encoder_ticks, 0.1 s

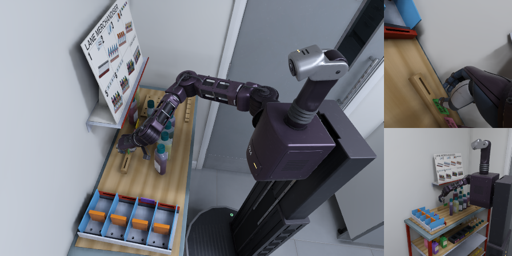R joints 75 41 -100 96 33 -73 68, 561 -205 106, -1 -34 -94, 100 -4 0, 20, tips 13 23 105, 20 56 105, 5 56 106, -8 33 55, -18 33 50. Torso joints 782. Base. Camera 447 432 954, -15 -66 -73, -99 10 12
2905,2519,911,3143,2419,1214,2816,20,13,23,105,20,56,105,5,56,106,-8,33,55,-18,33,50,782,0,0,2048

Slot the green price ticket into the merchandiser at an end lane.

2903,2546,900,3114,2429,1222,2841,21,13,23,105,20,56,105,5,56,106,-8,34,55,-18,33,50,783,0,0,2048
